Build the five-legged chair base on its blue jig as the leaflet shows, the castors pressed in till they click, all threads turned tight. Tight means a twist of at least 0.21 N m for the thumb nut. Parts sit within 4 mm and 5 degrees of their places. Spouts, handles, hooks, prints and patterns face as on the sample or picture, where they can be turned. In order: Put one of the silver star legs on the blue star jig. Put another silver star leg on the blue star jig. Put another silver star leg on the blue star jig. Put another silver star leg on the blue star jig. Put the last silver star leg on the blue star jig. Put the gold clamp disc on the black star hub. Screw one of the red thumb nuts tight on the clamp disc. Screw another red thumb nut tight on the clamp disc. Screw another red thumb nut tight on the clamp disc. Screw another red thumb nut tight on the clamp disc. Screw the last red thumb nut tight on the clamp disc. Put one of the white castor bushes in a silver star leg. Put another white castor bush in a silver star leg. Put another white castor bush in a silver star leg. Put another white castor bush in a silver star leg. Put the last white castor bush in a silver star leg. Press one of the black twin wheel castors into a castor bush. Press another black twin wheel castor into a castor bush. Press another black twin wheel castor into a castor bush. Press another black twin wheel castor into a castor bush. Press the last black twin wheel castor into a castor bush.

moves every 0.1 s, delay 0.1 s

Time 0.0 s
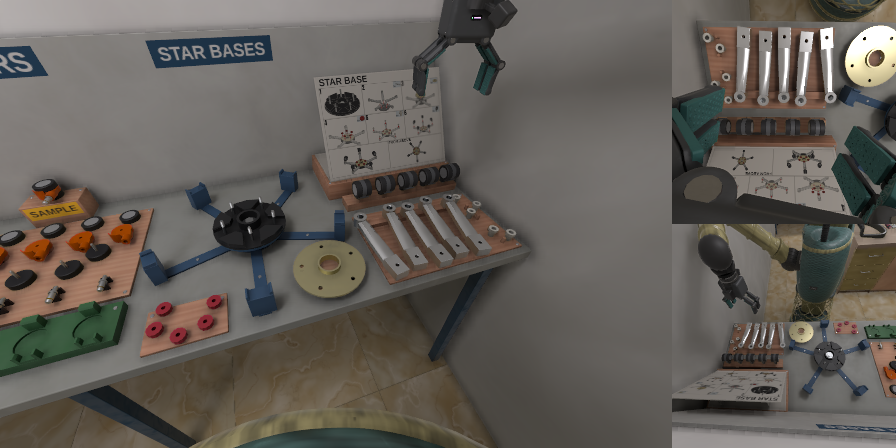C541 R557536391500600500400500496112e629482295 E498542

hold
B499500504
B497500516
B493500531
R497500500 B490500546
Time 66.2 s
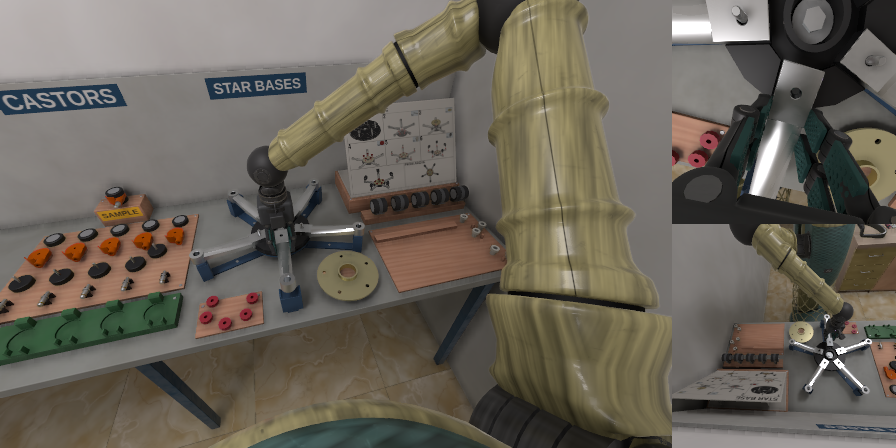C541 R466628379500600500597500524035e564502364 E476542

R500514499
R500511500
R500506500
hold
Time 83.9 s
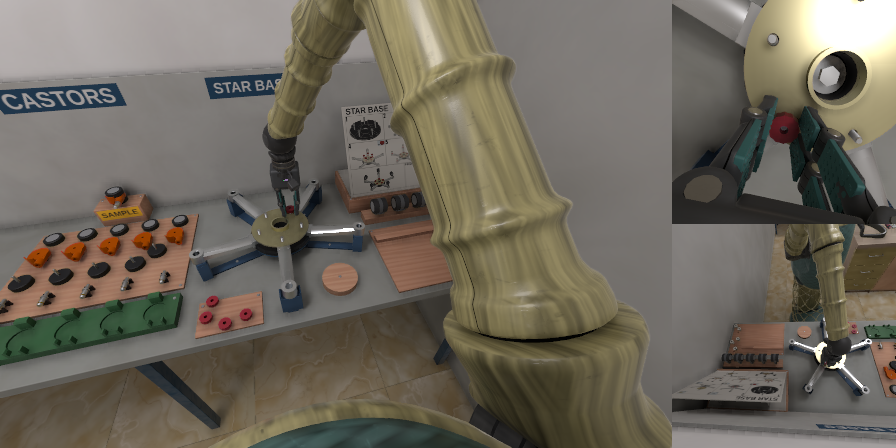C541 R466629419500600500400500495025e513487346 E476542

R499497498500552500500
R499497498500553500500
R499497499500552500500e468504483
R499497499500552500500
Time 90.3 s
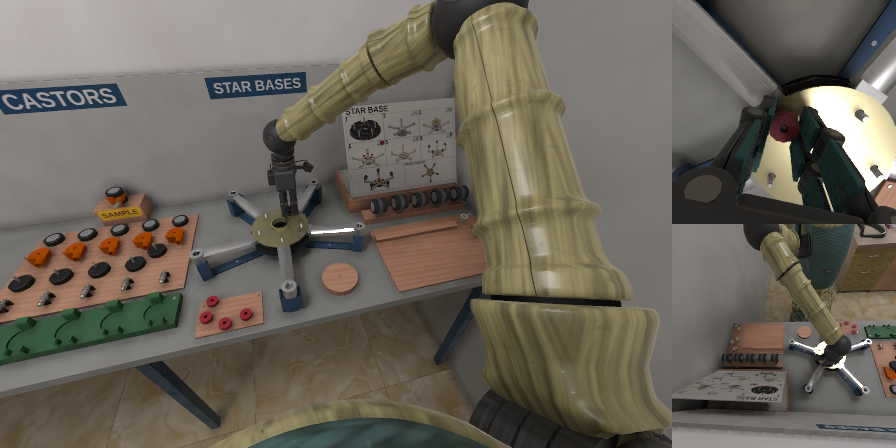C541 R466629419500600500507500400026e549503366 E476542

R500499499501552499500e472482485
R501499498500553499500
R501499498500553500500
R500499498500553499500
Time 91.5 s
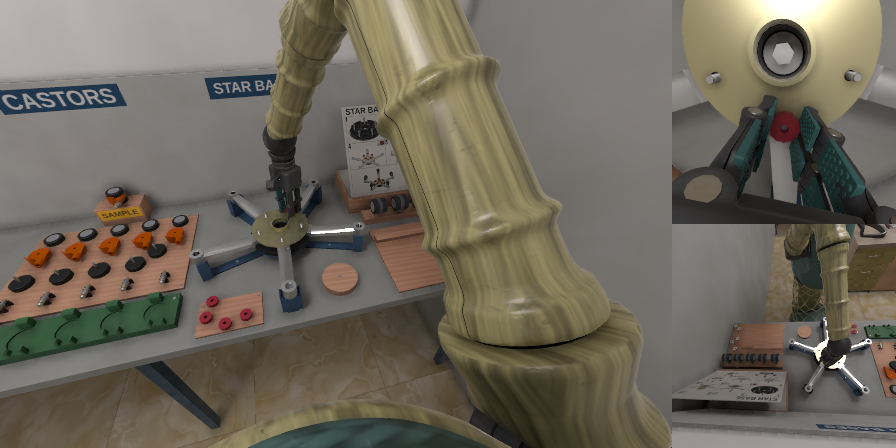C541 R466630419500600500430500571026e508488344 E476542

R499499498500553500500
R499499499500553500500e467505482
R499499499500552500500
R499499499500545500500
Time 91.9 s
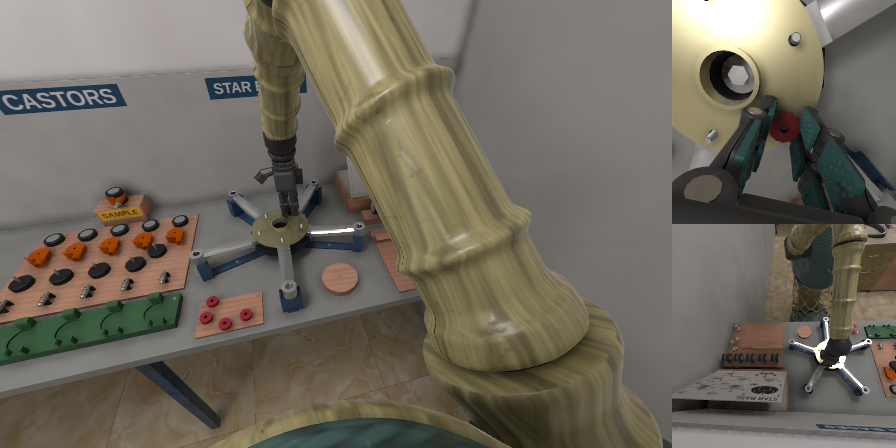C541 R466630419500600499513501599026e489490334 E476542

R499499499501525500500
R499499499501508500500
hold
hold
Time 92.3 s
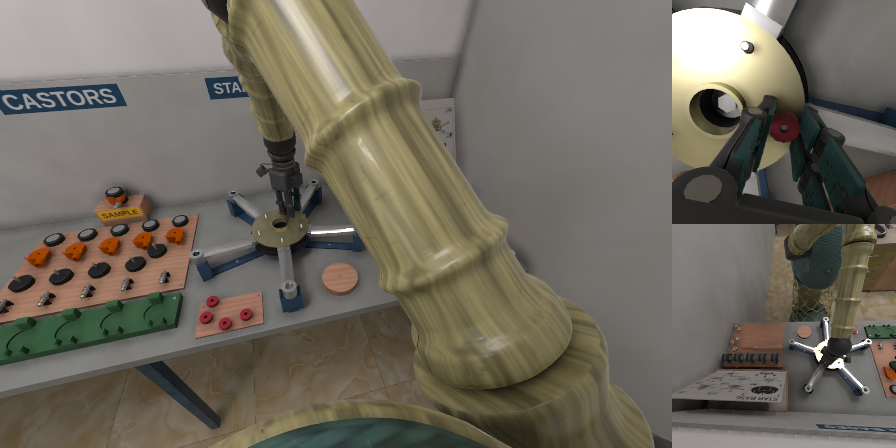C541 R466630419500600499545500590026e484491332 E476542

R499499499500500500514
hold
hold
hold
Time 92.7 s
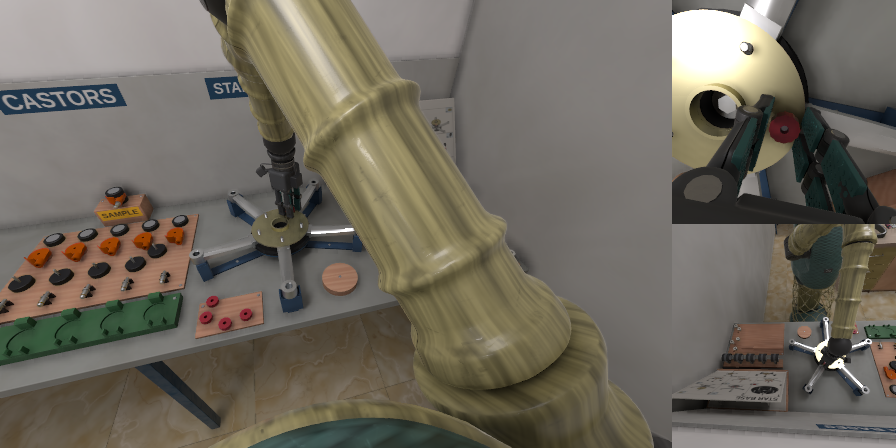C541 R466630419500600499545500589040e484491332 E476542

R501499500500497500500
R501495500500490500500
R500492500499480500500
R500495500499464500500
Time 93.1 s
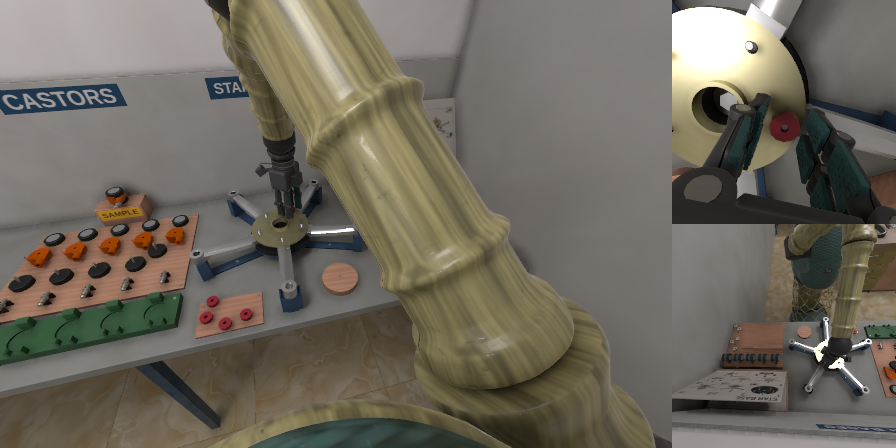C541 R466629419500600500538500592040e485490332 E476542

R500499500500451500500e534492517
R500500500500447500500
R500499500500446500500
R500499499499447500500
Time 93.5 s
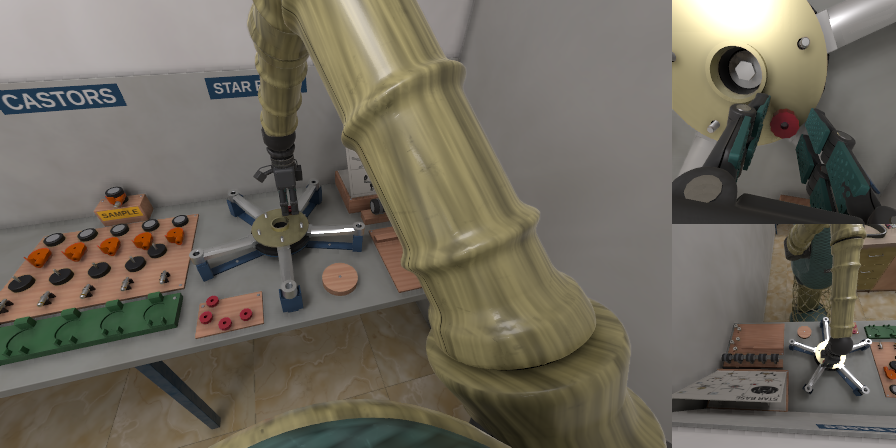C541 R466627419501600499472501596040e498487338 E476542

R500500499499446500500
R500500500500446500500e538502520
R500500500500446500500
R500499500499447500500
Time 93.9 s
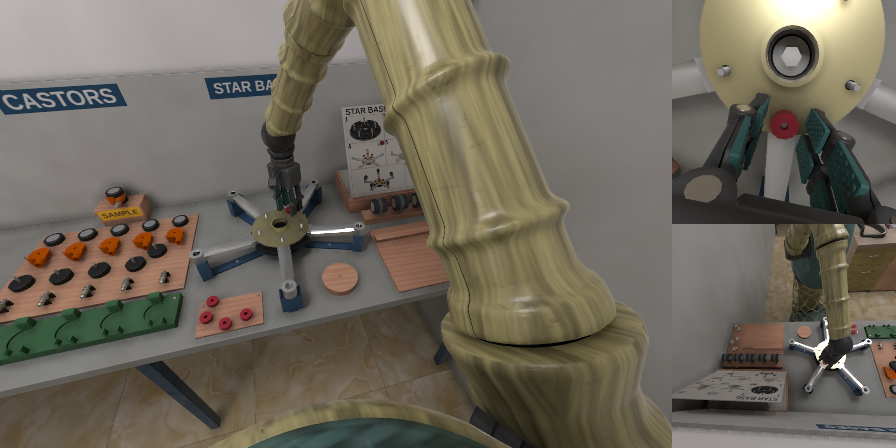C541 R466627419501600500406501535040e518488348 E476542

R500500500499447500500
R500500500499446501500
R500500499500446501500e536514519
R500500500500446500500
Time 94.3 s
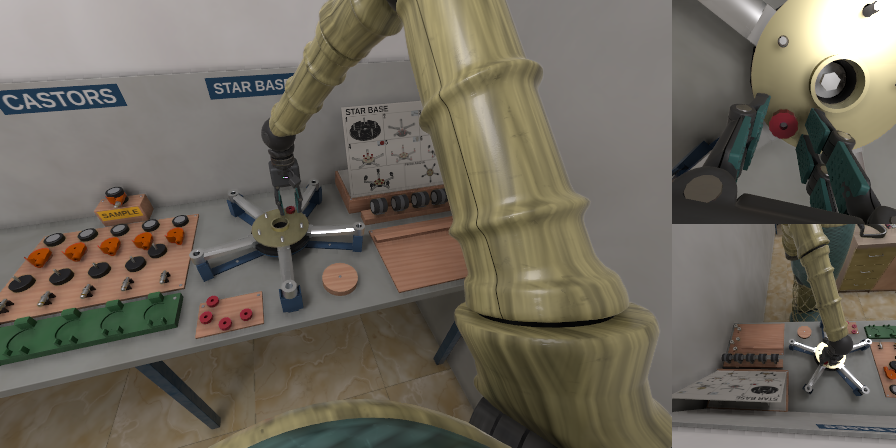C541 R466627419501600499407500464040e529491354 E476542

R500500499500446500500
R499500500499447500500e531518517
R499500500499447500500
R500501500500446501500
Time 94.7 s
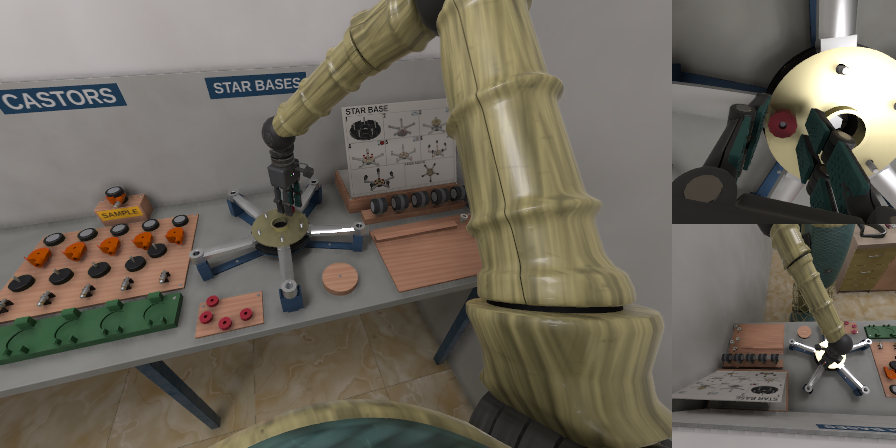C541 R466626419501600499464500407040e543497362 E476542

R500500499500446501500e527520514
R500500499500447500500
R499500500500447500500
R499500499499447500500e520522512
